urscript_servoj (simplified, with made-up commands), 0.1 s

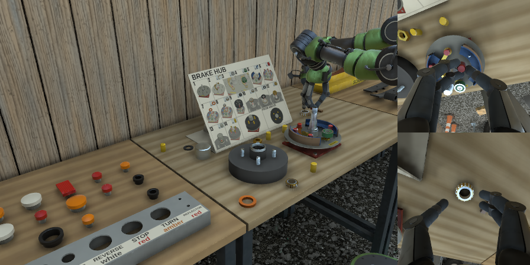R joints 12 18 61 36 -95 66, 541 -255 59, 0 0 -100, 17 -98 0, 57, tips 0 -38 145, 12 36 147, -12 36 146. L joints -27 10 85 38 -102 81, 444 -38 138, 4 1 -100, -66 -75 -3, 3, tips 0 10 145, 12 -15 147, -12 -5 145. Torso joints 837. Base. Camera 118 1201 618, 51 -75 -43, -84 -55 -5
right: servoj([0.2134, 0.3152, 1.0699, 0.6365, -1.6658, 1.1538])
right: rq_move(140)
right: set_thumb([0.000, -0.038, 0.145])
right: set_index([0.012, 0.036, 0.147])
right: set_middle([-0.012, 0.036, 0.146])
left: servoj([-0.4784, 0.1827, 1.4912, 0.6643, -1.7827, 1.4200])
left: rq_move(250)
left: set_thumb([0.000, 0.010, 0.145])
left: set_index([0.012, -0.015, 0.147])
left: set_middle([-0.012, -0.005, 0.145])
set_torso([0.837])
set_base([0.000, 0.000, 0.0000])

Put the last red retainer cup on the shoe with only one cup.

right: servoj([0.2136, 0.3159, 1.0688, 0.6367, -1.6658, 1.1536])
right: rq_move(139)
right: set_index([0.012, 0.037, 0.146])
right: set_middle([-0.012, 0.037, 0.146])
left: servoj([-0.5189, 0.2257, 1.3129, 0.6227, -1.7868, 1.1946])
left: rq_move(255)
left: set_thumb([0.000, 0.002, 0.142])
left: set_index([0.012, -0.004, 0.143])
left: set_middle([-0.012, -0.004, 0.145])
